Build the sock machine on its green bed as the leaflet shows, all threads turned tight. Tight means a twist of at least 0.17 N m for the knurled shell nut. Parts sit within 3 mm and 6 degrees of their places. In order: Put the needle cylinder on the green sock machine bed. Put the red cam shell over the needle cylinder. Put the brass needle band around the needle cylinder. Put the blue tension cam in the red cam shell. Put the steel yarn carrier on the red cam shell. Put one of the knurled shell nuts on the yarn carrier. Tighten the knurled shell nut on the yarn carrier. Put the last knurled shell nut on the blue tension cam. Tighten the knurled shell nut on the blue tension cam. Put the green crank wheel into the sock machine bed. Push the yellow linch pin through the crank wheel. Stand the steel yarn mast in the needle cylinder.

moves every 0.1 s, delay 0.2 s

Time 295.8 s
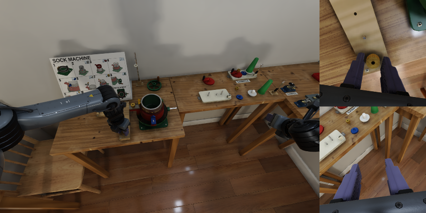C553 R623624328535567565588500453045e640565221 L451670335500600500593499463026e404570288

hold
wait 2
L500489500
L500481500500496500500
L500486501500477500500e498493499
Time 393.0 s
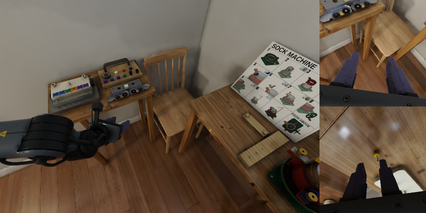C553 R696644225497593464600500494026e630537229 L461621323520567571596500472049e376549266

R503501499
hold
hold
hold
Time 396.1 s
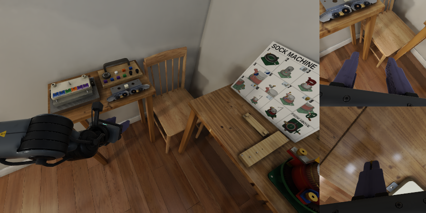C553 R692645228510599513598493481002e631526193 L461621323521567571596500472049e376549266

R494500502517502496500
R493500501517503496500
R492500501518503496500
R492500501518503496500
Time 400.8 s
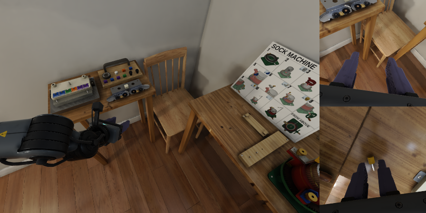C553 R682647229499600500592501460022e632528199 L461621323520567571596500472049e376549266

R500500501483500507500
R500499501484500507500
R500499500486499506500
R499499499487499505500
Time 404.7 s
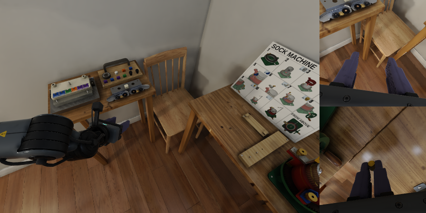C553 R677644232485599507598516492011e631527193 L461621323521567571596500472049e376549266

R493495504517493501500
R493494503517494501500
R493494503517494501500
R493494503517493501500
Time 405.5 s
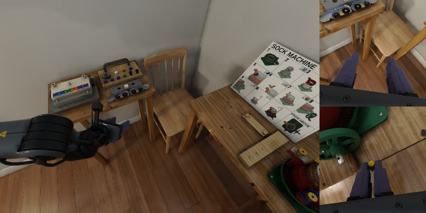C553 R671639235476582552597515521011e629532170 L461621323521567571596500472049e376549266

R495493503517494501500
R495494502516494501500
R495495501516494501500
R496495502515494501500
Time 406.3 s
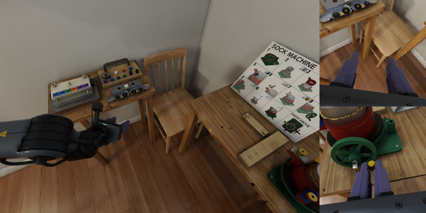C553 R667634237462550578590502543011e631550157 L461621323521567571596500472049e376549266

R500500500501500500500
R500500499
hold
hold
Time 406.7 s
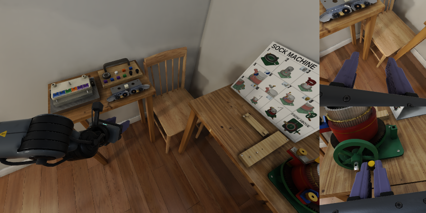C553 R667634237461547579589500545011e631551156 L461621323521567571596500472049e376549266

hold
R489499502
R478499504
R476500504e493489495
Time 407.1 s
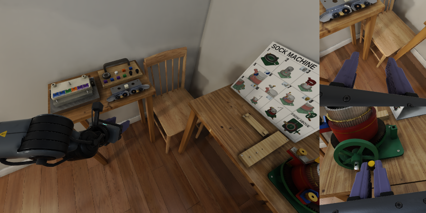C553 R665633237461547579589500545011e630550156 L461621323521567571596500472049e376549266

R479500504
R485500503
R490502501
R495502500
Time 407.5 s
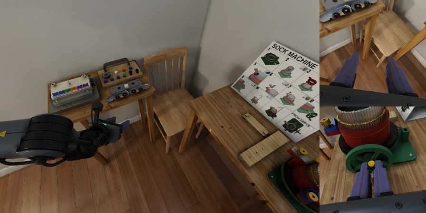C553 R656633239461547579590500544011e628545154 L461621323521567571596500472049e376549266

hold
hold
R500501501
R500503501
R500504500
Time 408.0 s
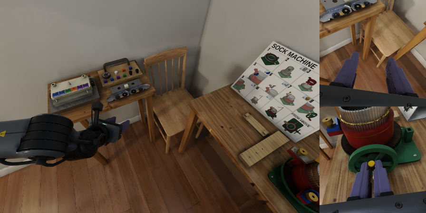C553 R654633239461547579590500545011e628545154 L461621323521567571596500472049e376549266

R501503500
hold
R500501500
hold
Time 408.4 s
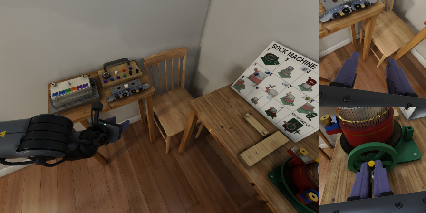C553 R655635239461547579589500545011e628546155 L461621323521567571596500472049e376549266

R500500500
R500500500
R500503500
R500506500
R500506500
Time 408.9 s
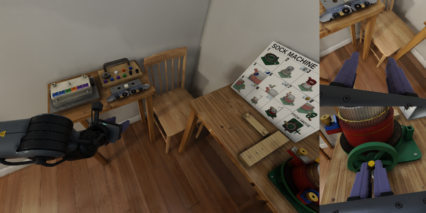C553 R655635239461547579590500545011e628546155 L461621323521567571596500472049e376549266

R500505500
hold
hold
R500501500500500500515
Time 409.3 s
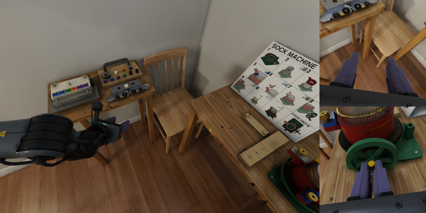C553 R654637239460547579589500545011e629547156 L461621323521567571596500472049e376549266

hold
hold
hold
hold
hold
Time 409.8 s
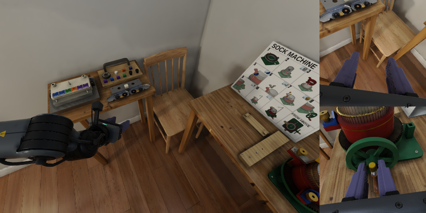C553 R654638239460547579589500545026e629548156 L461621323521567571596500472049e376549266

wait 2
R504494493 L518495496501506499503
R509488487500501500500 L536489493501512498500
R514485491499503499500 L544487491501514498500
R515486501498504499503 L546486490501514498505e518490513
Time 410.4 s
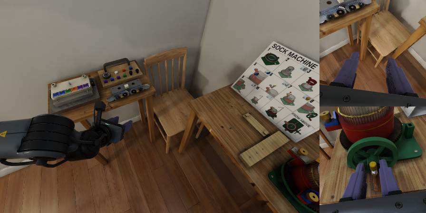C553 R656635236461547579590500544026e628546154 L469618322528566570593499464049e378548267

R518486511498506500500 L547485490501515498500e519489513
R521486518498508500506 L547485490501515498500e518492512
R521488524498508499500 L546486489501515497500e517495511
R519490529498508499500 L546486489502515497503
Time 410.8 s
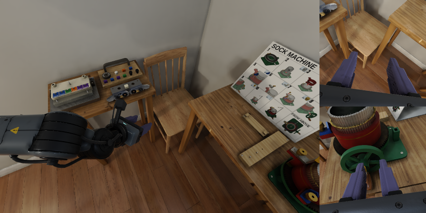C553 R664629240469550581593501536032e627544154 L489612317544564563583498444054e387544273

R518491532498508499500 L547485490502515498500
R518492531498508499504 L547485490501514498500
R517492531498507499500 L547485489501514497500e523495511
R516492532498507499500 L546485488501515497503e523495510
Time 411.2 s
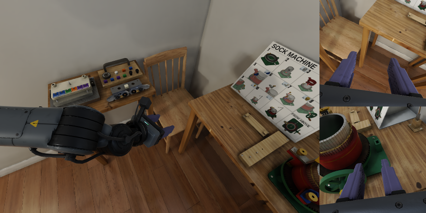C553 R673625253479553582597500524036e630544159 L510606313559561553568497427057e396543279

R516493532498508500500 L545485489501515498500
R516493532498509500504 L546485489501514498500
R514493532498509499500e507506512 L546485489501514497500
R514493532498509499500 L545485489502515497503
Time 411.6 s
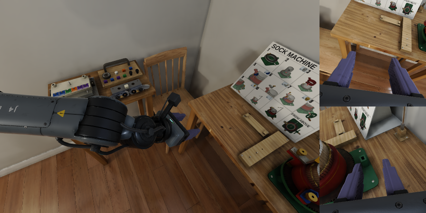C553 R680622268489555583599501513040e633545165 L531599307571558539550496414060e408541284

R514493532498509499500 L545486488502515498500e529500508
R514493531498509499504 L545485488501514498500e531499507
R513493531498509499500 L545486489501514497500e531498505
R512494531498509500500 L544486489501515497500e533500504
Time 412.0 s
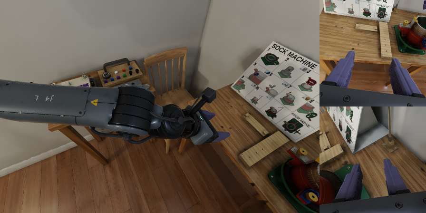C553 R686618282501558582600500499044e636548172 L551593302580555523529497404063e421541288

R512495531498509500500 L543486489501515498500
R512494530498510499500 L544485488501514498500
R511494529498510499500 L544486488501514497500
R510495529498510499500 L542487489502515497500
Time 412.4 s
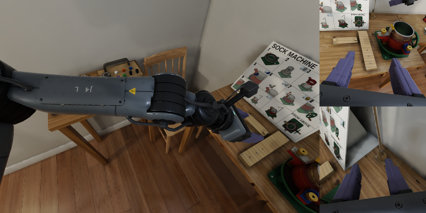C553 R691616296512560579599499485044e640553180 L571586297585552505507497400063e437541289

R510495528498509499500 L539487489502514497500
R509496524499508500500 L534488490501512498500
R505498513499506500500 L520493494500507499500
hold
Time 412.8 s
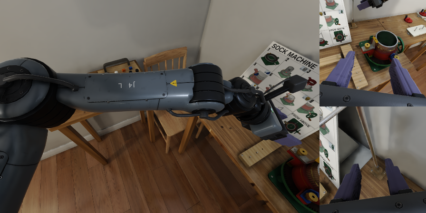C553 R696614308523562575596498472044e643563190 L589580292586549487486500401063e453543288

L500501500
hold
R501500502500499500488
R503503511
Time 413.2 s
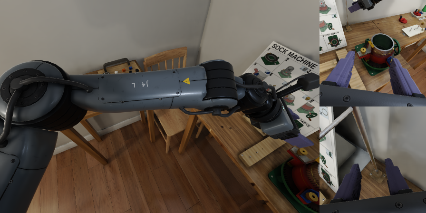C553 R696613309525563574595497470044e643565191 L591580292586549486484500401063e455543287

R505507520501500500482
R505508521
R505505516500500500500
R503502509
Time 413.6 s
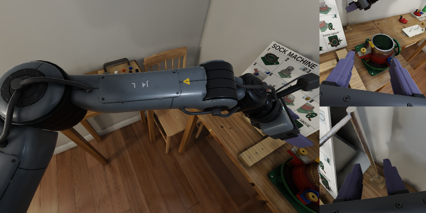C553 R698616315525562574595498470026e643575199 L590580292586549486484500401063e455543287

hold
hold
R500500499500500500474
R500500500
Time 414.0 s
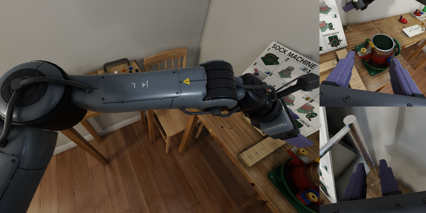C553 R699616318524562574596498470026e643579203 L590580292586549486484500401063e455543288

hold
hold
hold
hold
hold
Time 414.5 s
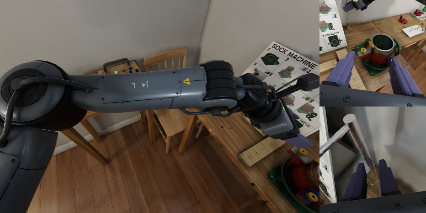C553 R699616318524562574596498471011e643579203 L590580292586549486484500401063e455543287

hold
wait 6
R501494501499500501500
R502488502499500502500
R501482502
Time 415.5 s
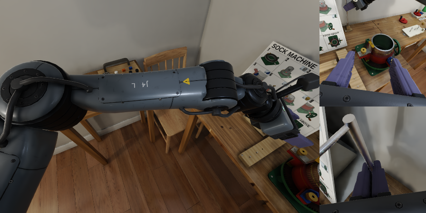C553 R699616318524563574596498470007e643579204 L590580292586549486484500401063e455543288

R501479501
R500478500
R499478499
R494478494
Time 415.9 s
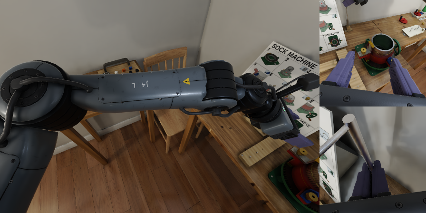C553 R699608318523564574596499470007e642578207 L590580292586549486484500401063e455543288

R488479487
R479488476500501500500
R469499469e499449439
R461506465499499501500e491443442
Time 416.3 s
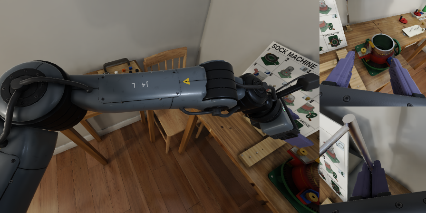C553 R694599312525563574595499469007e643571197 L590580292586549486484500401063e455543287

R462507463
R464505464
R466501466
R472500471 L500499500
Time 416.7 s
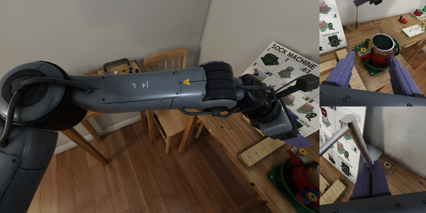C553 R677602297524564573595499470007e638550174 L590581292586549486484500401063e455543288

R478500477500499501500
R485500485
R491500490
R496500495
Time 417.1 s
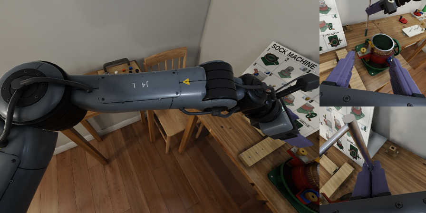C553 R668602287523564573595500470007e632544164 L590580292586549486484500401063e455543288

hold
R500499501
hold
R500500500
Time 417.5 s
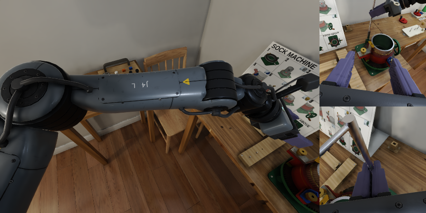C553 R666602285523564573596500470007e631543162 L590580292586549486484500401063e455543288

hold
R500502500
R500507499
R500509499
